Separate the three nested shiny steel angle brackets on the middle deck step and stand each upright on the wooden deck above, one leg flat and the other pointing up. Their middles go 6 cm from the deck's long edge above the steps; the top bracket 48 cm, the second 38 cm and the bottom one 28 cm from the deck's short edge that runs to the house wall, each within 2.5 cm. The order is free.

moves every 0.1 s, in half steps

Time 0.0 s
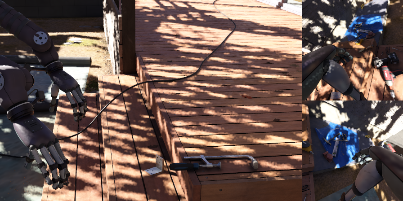C519 R435637506500600500580500439114t515476637i521609641m504609641r487610636l472611618e334563563 L424644630500600500420500561114t515524637i521391641m504391640r487390636l472389618e328541648

R497500500 L497500500
Lm500502500
Li498500500m500520499r500512501l500503502
Li496500500m500553482r501549491l498528508
Li495500500m502565459r502571464l501567494
Li496500500m503548445r504558438l505575459
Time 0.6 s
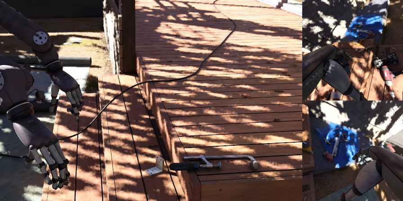C519 R435636506500600500580500439114t515476637i521609641m504609641r487610636l472611618e334563563 L424644630500600500420500561087t515525637i516391641m505454610r489455612l472443621e328541648

Lr502527452l506544439
Lm501505482r502505473l504511455
Lm500501494r500500491l501497482
L500502500t500499500i500501500l501499495
L510510512497496500500t500489502i500512500r500500498
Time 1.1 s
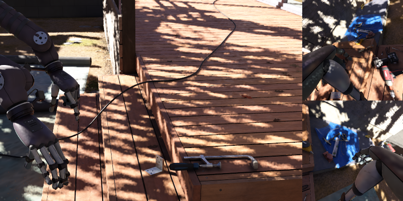C519 R435636506500600500580500439114t515476637i521609641m504609641r487610636l472611618e334563563 L424644630500600500420500561082t515525637i515391641m507465580r491468571l477469564e328541648

L528522529492488499500t500486502i500512500
L548538553483478499500t500485502i500512500
L567550572477470498500i500512500
L577560587475466498500i500512500
L582566596475464498500i500512500
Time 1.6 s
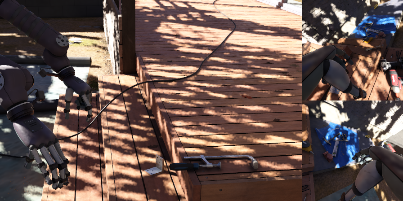C519 R435636506500600500580500439114t515476637i521609641m504609641r487610636l472611618e334563563 L436652642501599486411507545052t515506641i515414641m507465580r491468570l478469563e342542653

L583568600475462498500t500496498i500512500
L586566603475462498500t500491499i500512500
L584566604473462497500t500489500i500512500
L583566603473462497500t500489500i500512500
L582568601472460495500t500491500i500512500e622576522
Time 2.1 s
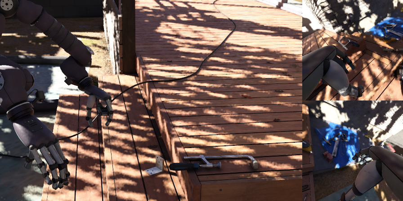C519 R435636506500600500580500439114t515476637i521609641m504609641r487610636l472611618e334563563 L454666662507595469403513518030t515494640i515433641m507465580r491468570l478469563e372551653

L582568601470460496500t500492500i500511500e608586534
L579570601470460496500t500493500i500505500
L579570598472460498500t500492500i500504500
L578572597472460498500t500492500
L579572595472460498500t500489500
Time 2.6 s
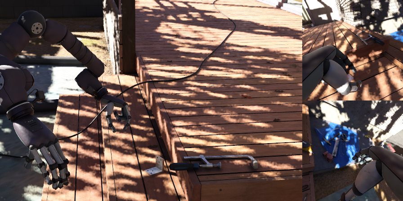C519 R435636506500600500580500439114t515476637i521609641m504609641r487610636l472611618e334563563 L472680682519587455402515488013t515481640i515442641m507465580r491468570l478469563e393571660

L579576593470460496500t500496499i500506498r500500499l500500499
L581576591470460496500t500489497i501514495m500500497r500499497l500499497
L580580587470460496500t500497499i500503499m500499500r500500499l500499500
L580584581472460498500t501492499i501504498m500499498r500500498l500499499
L580588569472460498500t499502502i499491503m500500502r500500502l500500502
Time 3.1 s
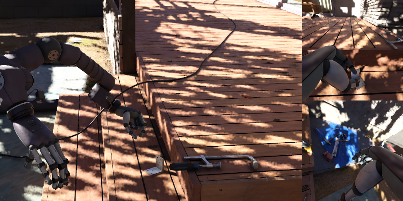C519 R435636506500600500580500439114t515476637i521609641m504609641r487610636l472611618e334563563 L487694699532578446408511462000t516472638i516449638m507465578r491468568l478468562e404596671

L577590556475462498500r500500502
L567582532479470497500t499504501m500500502l500501501
L553570510486478499500
L534546497
L516524494
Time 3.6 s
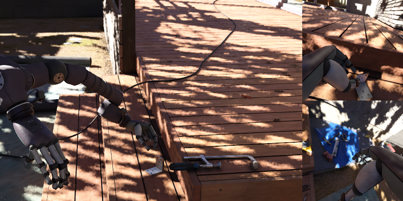C519 R435636506500600500580500439114t515476637i521609641m504609641r487610636l472611618e334563563 L501711705543570442417505444006t515474639i515442641m507465580r491468570l478469562e407619675

L506508498
hold
hold
hold
L517504486
L535512473
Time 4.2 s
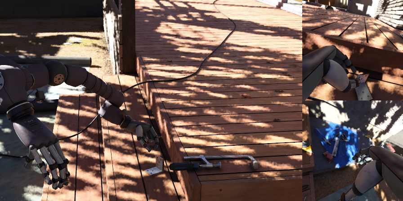C519 R435636506500600500580500439114t515476637i521609641m504609641r487610636l472611618e334563563 L503711704543570443418505444006t515474639i515442641m507465580r491468570l478469562e407620674

L547528465
L544542468
L530546477
L515542487
L505528496
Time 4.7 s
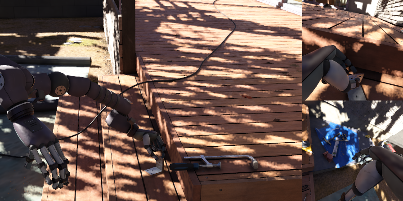C519 R435636506500600500580500439114t515476637i521609641m504609641r487610636l472611618e334563563 L510719699543570443417505444006t515474639i515442641m507465580r491468570l478469562e409630671

hold
hold
Lt500495500i500505500
hold
Lt500495500i500506500
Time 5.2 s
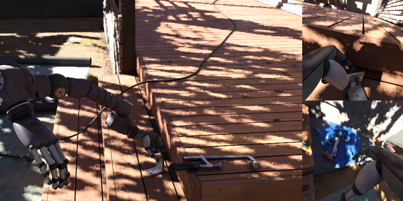C519 R435636506500600500580500439114t515476637i521609641m504609641r487610636l472611618e334563563 L510721699543570443418505444000t515470640i515446641m507465580r491468570l478469562e409632672

Lt500499500i500506500
Lt500501500i500506500
Lt500499500i500502499
L499498498t501491498i501508496m500500499r500500499l500500499
L499494498t502481494i503518490m500500496r500500496l500499497
L497486500t503472489i505527484
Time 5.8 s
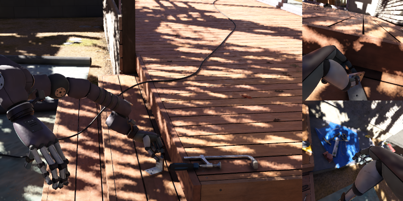C519 R435636506500600500580500439114t515476637i521609641m504609641r487610636l472611618e334563563 L510721699543570443418505444000t515468639i515451640m507465579r491468569l478468561e409632672

L492474499t503471488i506529483m500500496r500500496l500499497
L486464499m500500496r500499496l500499497
L486470499499500498500m500500496l500499497
L490482498m500500496r500499497l500499497
L496492498t507471489m500500496r500499497l500499497
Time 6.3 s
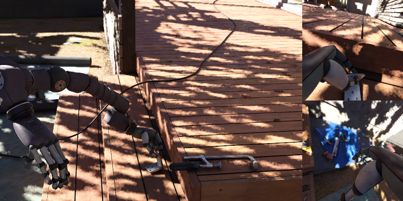C519 R435636506500600500580500439114t515476637i521609641m504609641r487610636l472611618e334563563 L508716699544570443418505443000t512467639i515451640m507464572r491467563l478466556e409625672

hold
Lm500500496r500499497l500499497
hold
Lt508471488i505528484m500499497r500499498l499499498
hold
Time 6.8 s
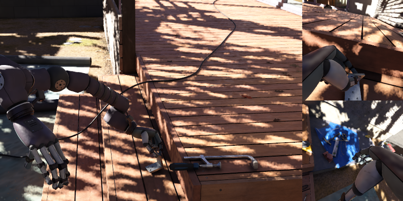C519 R435636506500600500580500439114t515476637i521609641m504609641r487610636l472611618e334563563 L508716699544569443418505444000t512467639i515451640m507464567r491465559l477465552e409625672

L493494498500492500500m500498499r500498499
L485490492496478501500e504448489
L476486484493464504500
L469486479491456505500
L466488476490454506500
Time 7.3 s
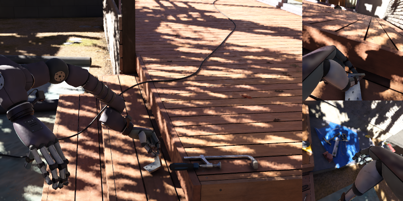C519 R435636506500600500580500439114t515476637i521609641m504609641r487610636l472611618e334563563 L506714697552568448428502431000t513467639i516451640m507462566r491463558l477465552e409615670

L465490475490454506500
L464494473490454506500
L465496475490454506500
L467498473490454506500t509471488
L468498475488454505500
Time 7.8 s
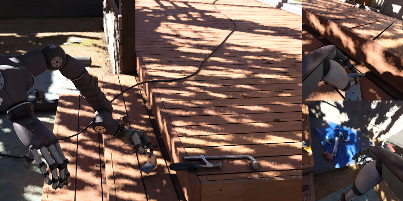C519 R435636506500600500580500439114t515476637i521609641m504609641r487610636l472611618e334563563 L500713693563568461452495413000t513467639i516451640m507462566r491463558l477465552e409601665

L466502476490454506500e525466418
L465508477490456506500e541482375
L469506479491458505500e551504330
L473502478493458504500e547522309
L479498479493456504500e532530320
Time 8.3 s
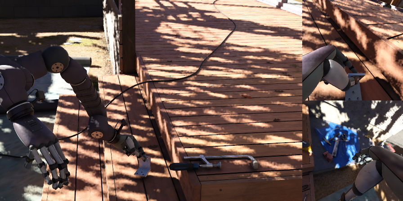C519 R435637506500600500580500439114t515476637i521609641m504609641r487610636l472611618e334563563 L493715689569569478484485402000t513467639i516451640m507462566r491463558l477465552e417599639

L479500479493454504500t509470487i505527485e517530351
L479508479494456502500e506526384
L480520483496468501500e503532418
L483528486e504538444
L488526492
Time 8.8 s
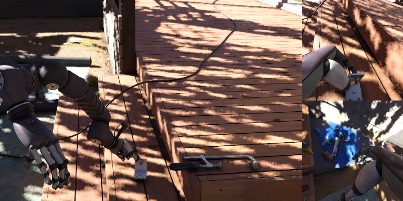C519 R435637506500600500580500439114t515476637i521609641m504609641r487610636l472611618e334563563 L489718685572569494510481402000t513467639i515451640m507462566r491463558l477465552e419606615

L493520495500498500500t507479492i504520490
L497510500t502494499i501506498
L500506500t500501500i500499500e500508494
Lt500503500i500497500
Lt501504499i500495499m500500501r500500501l500500501
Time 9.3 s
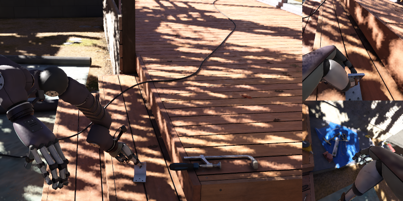C519 R435637506500600500580500439114t515476637i521609641m504609641r487610636l472611618e334563563 L489720685572569495511481402000t513470639i515449641m507462566r491463558l477465552e419610613

Lt502506500i500493500m500499504r500502505l501502505
Lt502504500m499502508r500502506l501503507
Lm499503510r500502506l501503507
Lm500504506r500502506l500501505
Lt500499500i500501500m500502505r500502505l500501503
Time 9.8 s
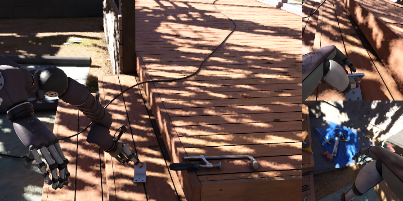C519 R435636506500600500580500439114t515476637i521609641m504609641r487610636l472611618e334563563 L489720685572569495511481402007t515475639i515441641m507465576r491466566l478468560e419610612

Lm500500503r500502504l500500502
hold
Lm500499502
Lr500500501
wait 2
L497488500
L496476501
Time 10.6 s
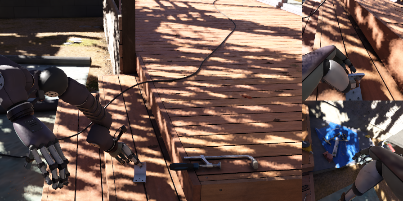C519 R435636506500600500580500439114t515476637i521609641m504609641r487610636l472611618e334563563 L489720685572569495511481402005t515474639i515442641m507465580r491468570l478468562e419610612

L481458508497502497500e491466489
L463448516496504495500e490464488
L441454527495504494500e491470489
L431468530490502495500e494472505
L444486524477488498500e490440559
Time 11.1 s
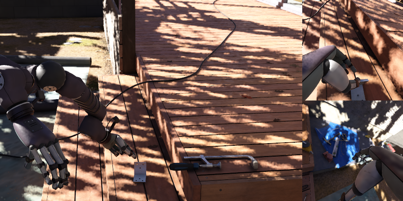C519 R435637506500600500580500439114t515476637i521609641m504609641r487610636l472611618e334563563 L482712688573568492509479403005t515474639i515442641m507465580r491468570l478468562e418604611

L468496512463472503500e478406616
L487500503457464505500e466392651
L497498500458464507500e455406662
L501496502463466506500
L504494502466468506500
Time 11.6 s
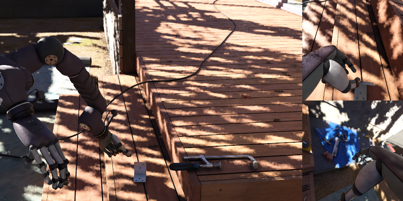C519 R435636506500600500580500439114t515476637i521609641m504609641r487610636l472611618e334563563 L476712690574567490528456415005t515474639i515442641m507465580r491468570l478468562e412588637

L504492502467470505500
L503490500461466504500
L500494497457462505500
L500496497450458506500
L502498496447456506500
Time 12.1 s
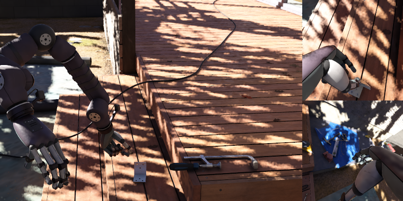C519 R435636506500600500580500439114t515476637i521609641m504609641r487610636l472611618e334563563 L477711691574567491549438439005t515474639i515442641m507465580r491468570l478468562e399584668

L499500496434446506500
L500502494423434508500e434558614
L499502496411424510500e424586626
L500500497406420510500e418610626
L500500500404418511500e410630616
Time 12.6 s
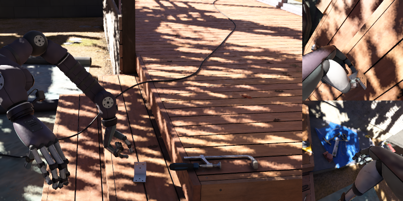C519 R435636506500600500580500439114t515476637i521609641m504609641r487610636l472611618e334563563 L477711690573567491568427510005t515474639i515442641m507465580r491468570l478468562e385596691

L500500500404416511500e408650602
L500502500404416511500e408662584
L498502501404414511500e406674565
L497504500404414511500e407680545
L499504498404416511500e403686522
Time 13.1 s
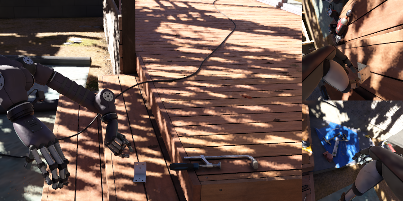C519 R435637506500600500580500439114t515476637i521609641m504609641r487610636l472611618e334563563 L477710690574567490547460579005t515474639i515442641m507465580r491468570l478468562e367628708

L497504497413424509500e415670505
L497506497427436507500e428648490
L497506497451458505500
hold
L500502497
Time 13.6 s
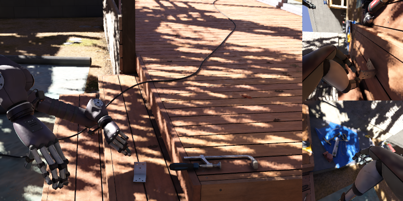C519 R435636506500600500580500439114t515476637i521609641m504609641r487610636l472611618e334563563 L477710690574567490504511599005t515474639i515442641m507465580r491468570l478468562e353654708

hold
hold
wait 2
L499502496
hold
hold
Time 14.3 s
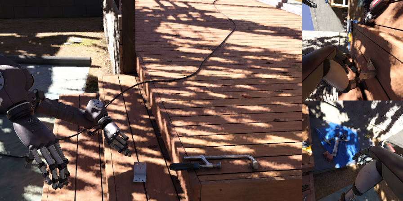C519 R435636506500600500580500439114t515476637i521609641m504609641r487610636l472611618e334563563 L477711690574566489503512599005t515474639i515442641m507465580r491468570l478468562e353655707

hold
L522506489e520522486
L544514478e542540472
L561530469e561552461
L559544471e563544459
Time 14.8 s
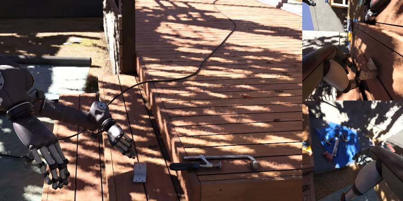C519 R435636506500600500580500439114t515476637i521609641m504609641r487610636l472611618e334563563 L483713687574566489504512599005t515474639i515442641m507465580r491468570l478468562e359660704

L540550479e551536467
L522546489
L507530496
hold
hold
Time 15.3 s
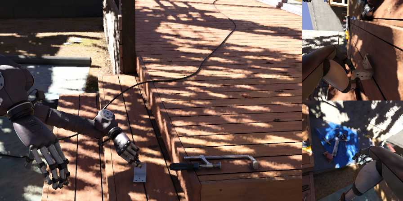C519 R435636506500600500580500439114t515476637i521609641m504609641r487610636l472611618e334563563 L488721684574566489503512599005t515474639i515442641m507465580r491468570l478468562e365665699

Lt500496501i500505500
L499500498
L499500498500502500500t500496500i500506500
Lt500494500i500506500
Lt500499500i500506500
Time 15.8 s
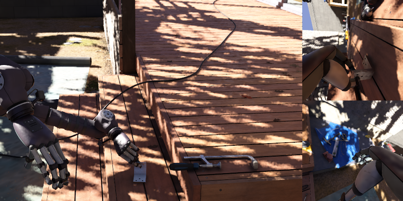C519 R435636506500600500580500439114t515476637i521609641m504609641r487610636l472611618e334563563 L488721684574566489504512599000t515470640i515448641m507465580r491468570l478468562e365665699

Li500506500
Lt501491497i502508496m500500499r500500499
L500494500t502479493i503517491m500500496r500500497l500500497
L498486501t503469488i505525484r500500496
L500470500t503468487i505528483m500500496r500500496l500499497
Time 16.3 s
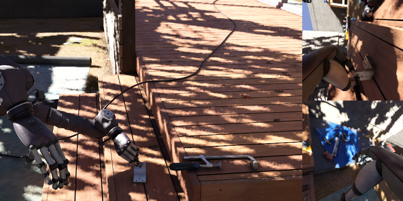C519 R435637506500600500580500439114t515476637i521609641m504609641r487610636l472611618e334563563 L488720684574567489504512599000t515468640i515452641m507465577r491468567l478468560e365665699

L498452501t503468487i506529483m500500496r500499496l500499497
L500434500m500500496r500499496l500499497
L498424501m500500496r500499497l500499497
L497440500t504469487m500500496r500499497l500499497e490478513
L497464500m500500496r500499497l500499497
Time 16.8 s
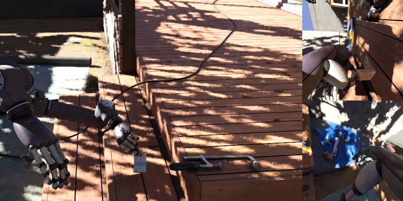C519 R435636506500600500580500439114t515476637i521609641m504609641r487610636l472611618e334563563 L488708684574566489504512599000t514467639i515451641m507465570r491466561l478466555e363659702

hold
Lm500499497r500499497l500499498
hold
hold
Lm500498499r500498499l499499499
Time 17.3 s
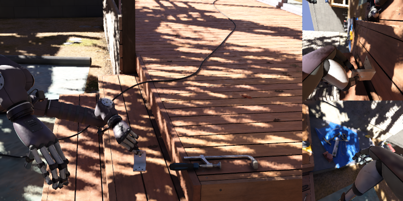C519 R435636506500600500580500439114t515476637i521609641m504609641r487610636l472611618e334563563 L488707684574566489504512599000t515467639i515451641m507464566r491465558l478465552e363659702

hold
L498496501
hold
hold
L496466498500484500500
L496434493500466500500
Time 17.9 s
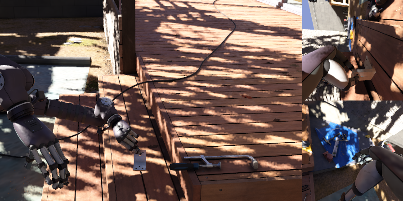C519 R435637506500600500580500439114t515476637i521609641m504609641r487610636l472611618e334563563 L488705684574567492500512599000t515467639i515451641m507462566r491463557l477464551e362659703

L502408487500454500500
L514402480499450498500
L532408475499450498500
L546416471499450498500
L561426469500450497500
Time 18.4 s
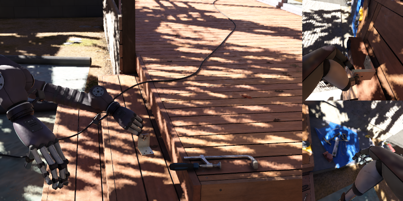C519 R435636506500600500580500439114t515476637i521609641m504609641r487610636l472611618e334563563 L492688682573567516468512594000t514467639i515451641m507462566r491463557l477464551e357643709

L571436466502450499500
L578446468499450498500
L583454468499452498500
L584464472499454498500
L583466477502454499500e630340363
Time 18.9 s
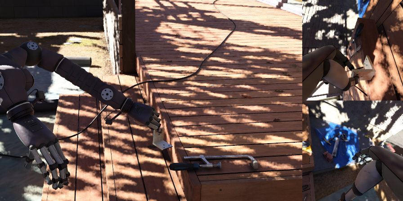C519 R435637506500600500580500439114t515476637i521609641m504609641r487610636l472611618e334563563 L510679675561568541436512576000t515467639i515451641m507462566r491463557l477464551e379607699

L576470485503458497500e609380362
L563476491503464497500e586420379
L553486494503470497500e572444388
L546492492502474499500e569456383
L545494488502476499500t505469488e568462371
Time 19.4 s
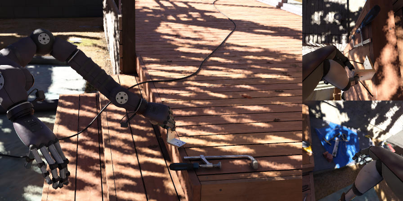C519 R435636506500600500580500439114t515476637i521609641m504609641r487610636l472611618e334563563 L521676674550567554420512559000t515467639i515451641m507462566r491463557l477464551e398590674

R499502498 L543498489502478499500e568472361
L543500489502478499500e564486356
L545502491502478499500e559504354
L545504488502476499500e556522362
L544506486503480497500e548534380
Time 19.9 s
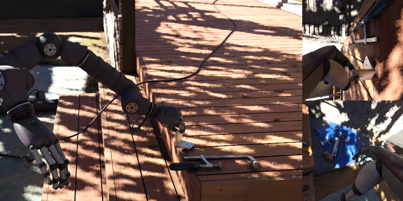C519 R435637506500600500580500439114t515476637i521609641m504609641r487610636l472611618e334563563 L529678672542568561413512547000t515467640i515451641m507462566r491463557l477464551e410588647

L537516484503486497500e538542412
L526524488504492499500
L515522493503496500500
L505516496t502484495i502516493
Lt499500500i500501500
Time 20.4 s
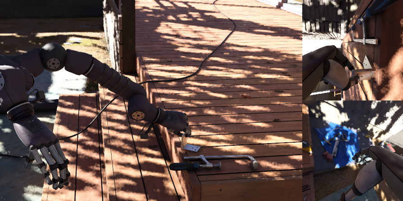C519 R435637506500600500580500439114t515476637i521609641m504609641r487610636l472611618e334563563 L534682671538567564410512541000t515468640i515451641m507462566r491463557l477464551e416595635

L499504498t500502500i501498500
Lt500504500i501496500
Lt500506499i500492499m500501502r500502503l500501503
Lt501506499m500502508r500502506l501502505
Lt501502500m499503509r500502506l501502505
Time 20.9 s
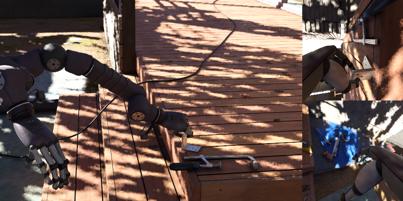C519 R435637506500600500580500439114t515476637i521609641m504609641r487610636l472611618e334563563 L534682671538566564410512541007t515475639i515443640m507463569r491465560l477465554e416595635

Li500499500m499502509r500501507l500501506
Lt500499500m500500503r500502506l500502505
Lm500500503r500502505l500502505
Lm500500503r500501503
hold
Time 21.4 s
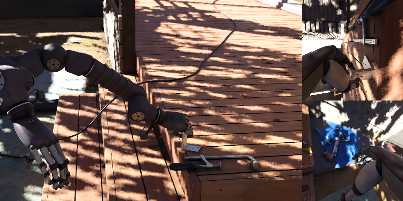C519 R435637506500600500580500439114t515476637i521609641m504609641r487610636l472611618e334563563 L534682671538566564410512541006t515475639i515442641m507466578r491468569l477468562e416595635

Lr500500501
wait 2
L502482499500496500500
L504468499500494500500
L512466495
L515478493
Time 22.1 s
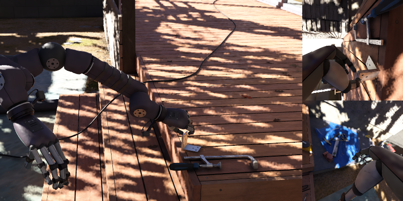C519 R435636506500600500580500439114t515476637i521609641m504609641r487610636l472611618e334563563 L535678670537566565409512539006t515475639i515442641m507465579r491468570l477468563e415594634

L519490492
L523494490
L525494489t500499500
L526494488
L528492487
